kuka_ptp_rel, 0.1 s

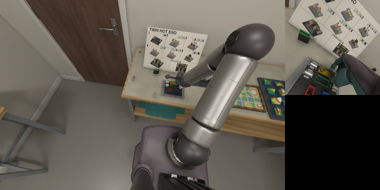R joints 18 48 16 116 21 -26 -27, 542 -24 42, 5 -1 -100, 99 -11 5, 2, tips 9 34 124, 20 60 126, 6 44 74, -10 40 65, -21 40 59. Torso joints 774. Base. Camera 6 163 791, 46 7 -88, 14 -99 0

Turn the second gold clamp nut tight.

GRIP(0.0)
SET_index({index_x -0.9, index_y 0.2, index_z 0.0})
